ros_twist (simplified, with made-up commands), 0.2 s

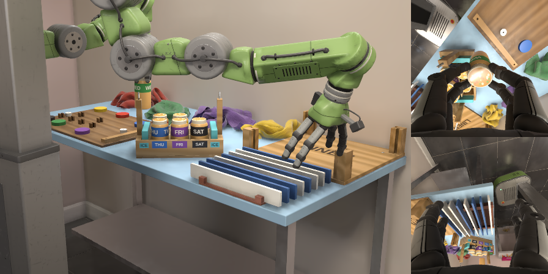R 290 -607 157, 11 33 -94, -95 31 0, 126, tips 18 -74 147, 18 74 147, -18 74 147, -18 -74 147. L 522 119 233, 0 1 -100, 82 57 0, 31, tips 19 23 146, 18 -24 147, -18 -23 147, -18 25 147. Base. Camera -831 -1076 532, 79 55 -27, 57 -82 0

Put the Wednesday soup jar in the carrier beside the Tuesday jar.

right_twist: {linear: {x: 0.000, y: 0.000, z: 0.000}, angular: {x: 0.00, y: 0.00, z: 0.00}}
right_gripper: {position: 0.126}
right_thumb: {thumb_x: 0.000, thumb_y: 0.000, thumb_z: 0.000}
right_index: {index_x: 0.000, index_y: 0.000, index_z: 0.000}
right_middle: {middle_x: 0.000, middle_y: 0.000, middle_z: 0.000}
right_ring: {ring_x: 0.000, ring_y: 0.000, ring_z: 0.000}
left_twist: {linear: {x: 0.071, y: -0.212, z: 0.048}, angular: {x: -0.02, y: 0.04, z: 0.03}}
left_gripper: {position: 0.016}
left_thumb: {thumb_x: 0.000, thumb_y: -0.015, thumb_z: -0.006}
left_index: {index_x: 0.000, index_y: 0.012, index_z: -0.008}
left_middle: {middle_x: 0.000, middle_y: 0.012, middle_z: -0.007}
left_ring: {ring_x: 0.000, ring_y: -0.015, ring_z: -0.010}
cmd_vel: {linear: {x: 0.000, y: 0.000}, angular: {z: 0.00}}
